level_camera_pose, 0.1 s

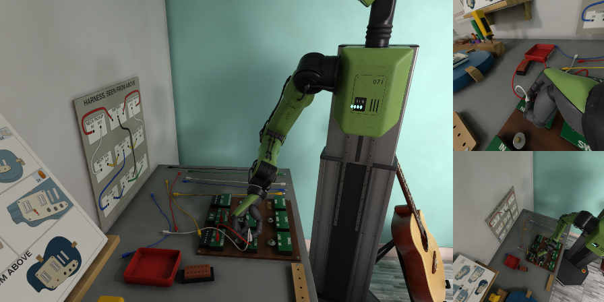R 61 574 692, 22 74 -64, -97 12 -20, 0, tips 16 36 106, 19 55 109, 6 46 63, -10 43 56. Base. Camera 1412, -1 38 92, 100 2 0
R515644423522574436403512480000t500500500i500500500m500500500r500500500 B500500500

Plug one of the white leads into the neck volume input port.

Rt504516491i503485489m500499502r500499502
